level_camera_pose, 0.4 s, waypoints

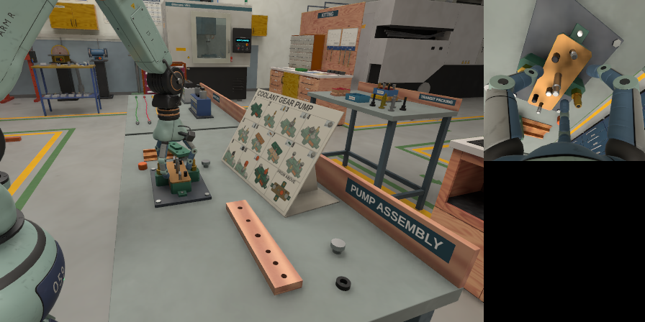R -197 341 765, 1 100 -1, -94 0 -34, 76, tips 0 -45 147, 41 24 147, -41 24 146. Base. Camera 409, 1 38 92, 100 -2 0
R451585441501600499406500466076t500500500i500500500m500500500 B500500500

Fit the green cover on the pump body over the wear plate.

R450570447499600500407499464056t500511499i488493499m513492499
